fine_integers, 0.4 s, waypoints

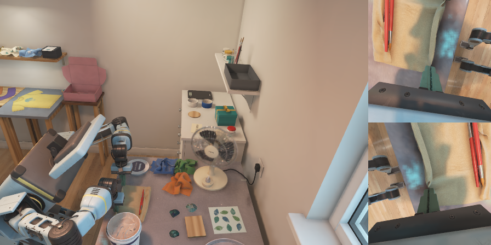R 468 -68 20, 7 18 -98, 100 0 7, 3. L 467 105 35, 7 -17 -98, -100 1 -7, 2. Base. Camera 786 -988 1129, 0 86 -52, 100 3 6
46811,-6834,1958,-21514,-21673,-2670,335,46707,10530,3504,21488,-21727,2624,177,0,0,0

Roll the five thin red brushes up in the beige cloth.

46807,-6826,3649,-21511,-21668,-2662,2198,46714,10530,3512,21505,-21691,2615,333,-14,-1,0
